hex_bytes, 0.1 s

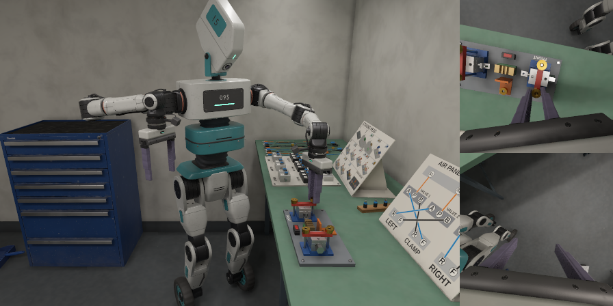R -257 394 1069, 0 100 0, -58 0 -81, 100. L 307 509 1076, -1 100 0, -31 0 95, 23. Base. Camera 602, 0 29 96, 100 2 0

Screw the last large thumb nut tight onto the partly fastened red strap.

80080080080080080037B8007FF8077FC800AB6E76800800800
